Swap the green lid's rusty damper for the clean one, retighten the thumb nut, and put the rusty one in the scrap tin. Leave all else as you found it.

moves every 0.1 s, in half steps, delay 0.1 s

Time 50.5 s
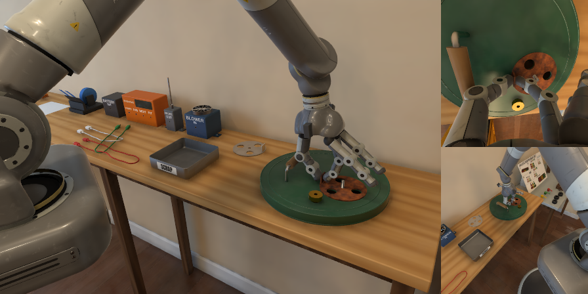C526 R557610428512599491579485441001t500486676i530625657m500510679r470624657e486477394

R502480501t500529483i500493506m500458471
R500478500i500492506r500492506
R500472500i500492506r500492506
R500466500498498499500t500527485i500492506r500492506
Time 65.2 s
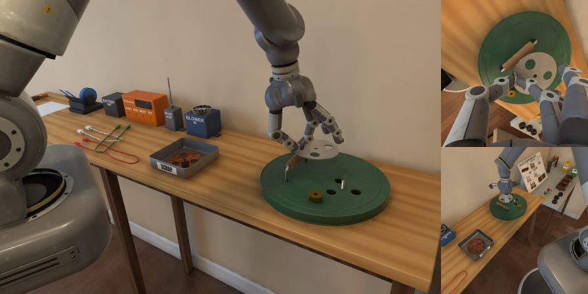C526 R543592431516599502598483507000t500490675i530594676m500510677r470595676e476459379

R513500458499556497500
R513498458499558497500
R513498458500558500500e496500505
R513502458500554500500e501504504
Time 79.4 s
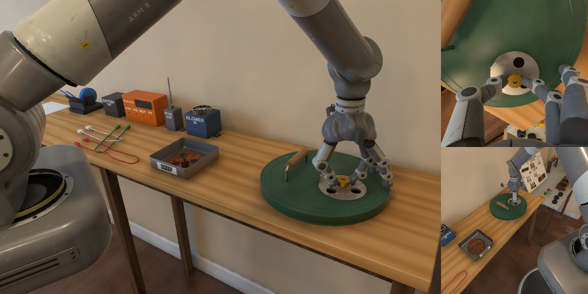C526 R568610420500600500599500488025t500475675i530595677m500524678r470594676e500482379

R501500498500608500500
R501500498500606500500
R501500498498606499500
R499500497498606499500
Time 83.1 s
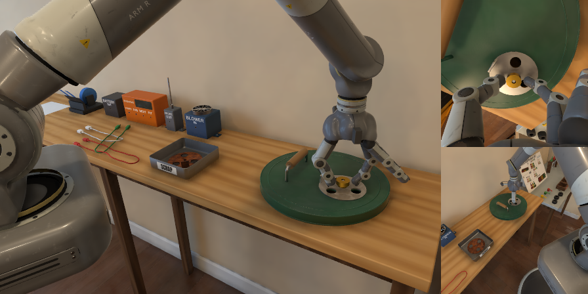C526 R568610421500600500599500516037t500469676i530624657m500529678r470624657e502482376

R500500500500392500500
R500500500500394500500
R500500500499394502500
R500500500499396502500
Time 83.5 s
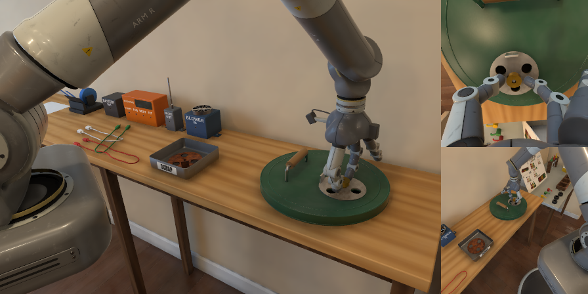C526 R568610421500600500554500584037t500469676i530625657m500529678r470624657e505484370

R501500498500406500500
R500500500500444500500
hold
R500500500500500500500
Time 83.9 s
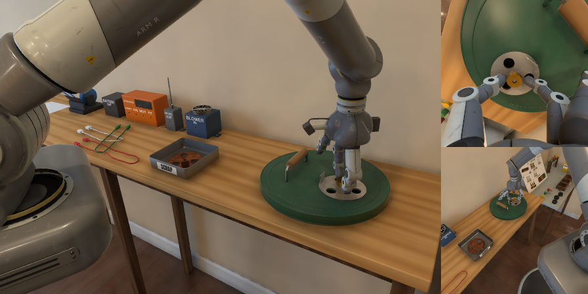C526 R568610421500600500501500600037t500469676i530625657m500529678r470624657e507485367

hold
Rt500506500m500495500
R500500500500504500500
R500500500500506500500m500495500
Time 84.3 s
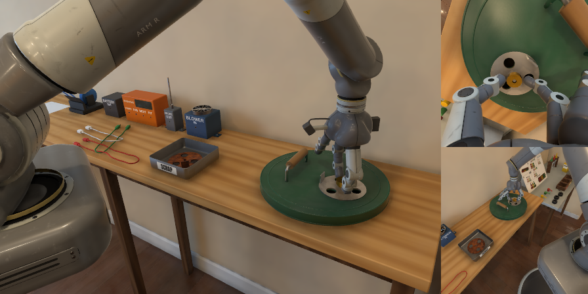C526 R568610420500600500502500600033t500471676i530625657m500527678r470624657e507485367

R500500500500506500500t500501500m500495500
R500500500500506500500t500504498i500499501m500494498
R500500500500506500500t500509497i500494505m500487496r500496503
R500500500500516500500t500514495i500493506m500481493r500493506
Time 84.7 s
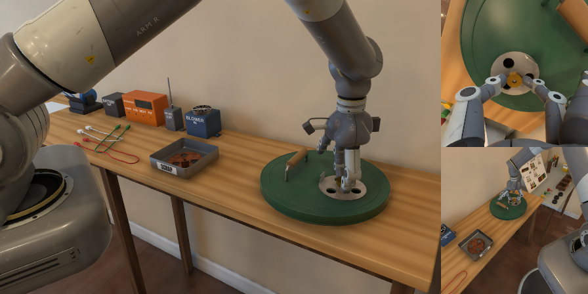C526 R568610420500600500506500600028t500473676i530624657m500524678r470624657e507485367

R500500500500554500500i500493506r500493506e496498507
R500500500500590500500t500514496i500492506m500481493r500492506
R500498500500602500500t500513496i500492506r500492506
R500498500500604500500i500492506r500492506
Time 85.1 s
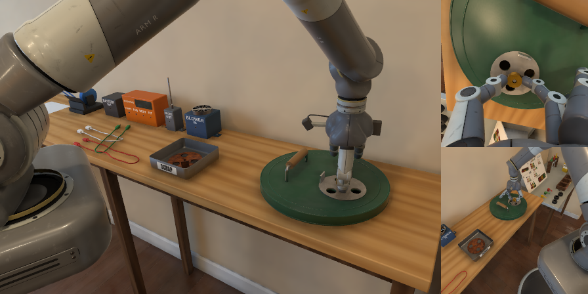C526 R568610420500600500552500585026t500474676i530615665m500524678r470615665e505484371

R499500502500608500500i500492505r500492505
R499500502500610500500i500492505r500492505
R499498502500610500500
R500500500500610500500i500494503r500494503
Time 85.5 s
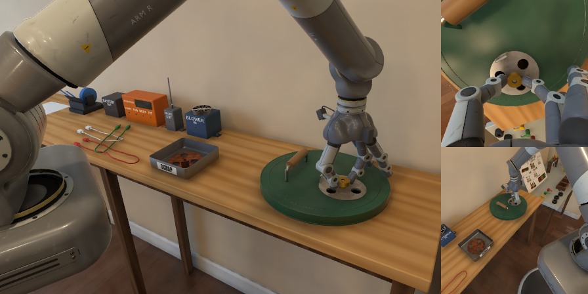C526 R568610420500600500598500518026t500474676i530606671m500524678r470606671e501482378

R502500501500610500500
R502498501500610500500i500495502r500495502
R502500501498610499500i500495502r500495502
R502500501498610499500i500495502r500495502e482500530
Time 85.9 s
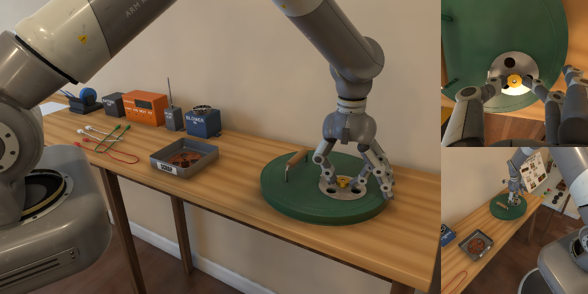C526 R568610420499600500578501438026t500474676i530599674m500524678r470599674e497482386

R502500501500610500500
R502500501500612500500
R502500501498614499500
R502500501499616497500
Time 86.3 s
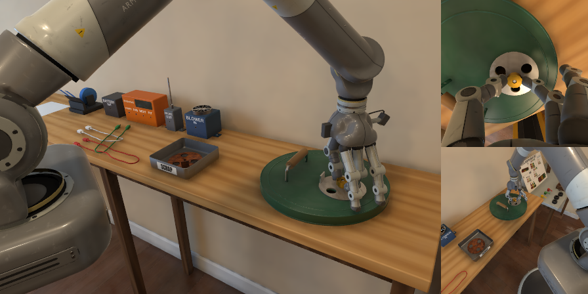C526 R568610420499600500503500400026t500474676i530596676m500524678r470596676e493483393

R500500500501616498500
R501500498500616500500
R503500499500616500500
R501500498498616499500e481518534
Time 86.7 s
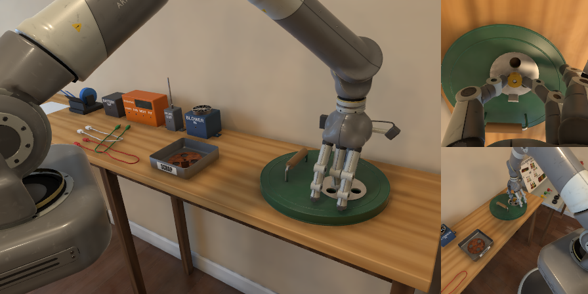C526 R568610421500600500424500435026t500475676i530595676m500524678r470596676e488486402

R501500498500598500500
R501500498500552500500
hold
hold
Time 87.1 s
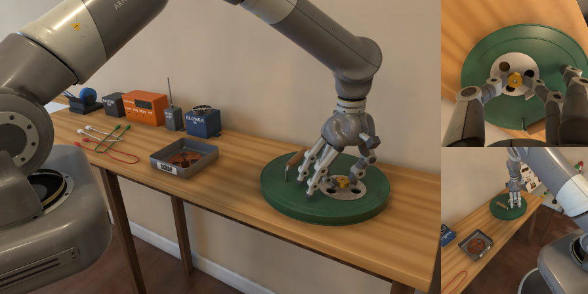C526 R568610421500600500401500486026t500475676i530595676m500524678r470596676e486488405

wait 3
R501498498
hold
hold
R501498498500498500500t500507498m500488496
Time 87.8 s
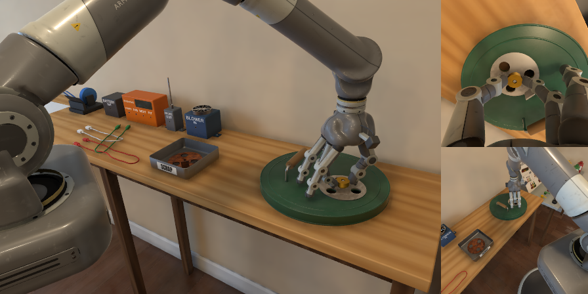C526 R568610421500600500401500486026t500475676i530595676m500524678r470596676e486488405

R501498498500496500500t500501500m500498500
R501498498500492500500t500499500m500501500
R501500498500482500500t500497500m500502500
R500500500500444500500t500496500m500503500
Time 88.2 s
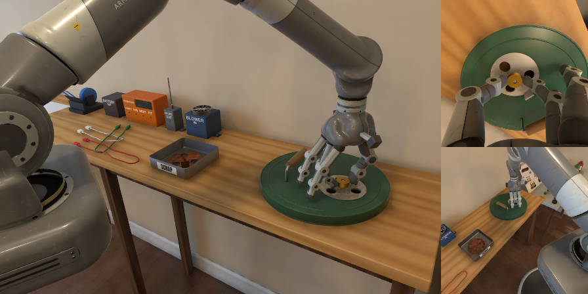C526 R568610420500600500402500478030t500473676i530595676m500526678r470596676e486488404

R500500500500404500500m500503500
R500500500500386500500
R498500499500382500500t500498500i500511494r500511494
R497498501500384500500i500517491r500517491
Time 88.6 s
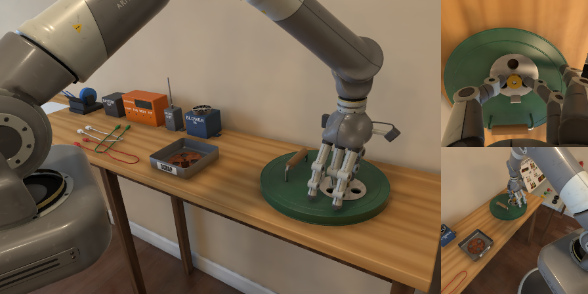C526 R568610420500600500440500420035t500470676i530596676m500529679r470596676e489485399

R500498500502386501500i500517490r500517490
R500500500502384501500i500515490r500515490
R500500500500384500500i500513490r500513490
R500500500500386500500i500510492r500510492
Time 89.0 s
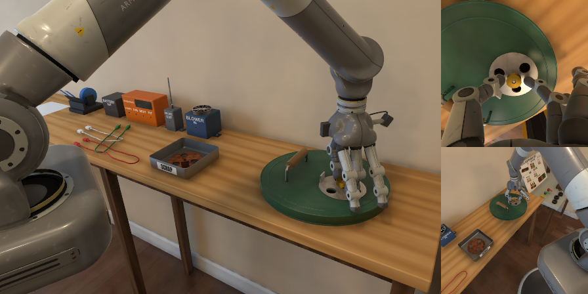C526 R568610420500600500536500407037t500469676i530618662m500529679r470618662e495482389

R499500502500390500500i500507495r500506495e523496459
R500500500500392500500r500503497
R501500498499390502500
R500500500499390502500r500501499
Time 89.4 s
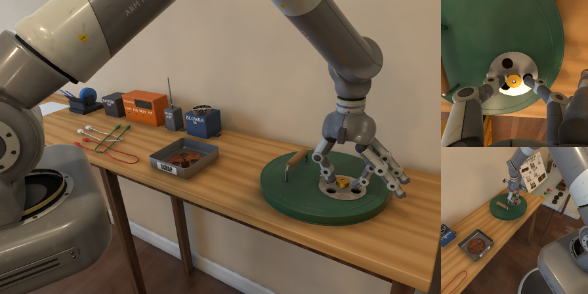C526 R568610420500600500594500466037t500469676i530625657m500529679r470624657e499482381

R500500500500390500500
R499500497502390501500
R499500497499390502500
R500500500500392500500
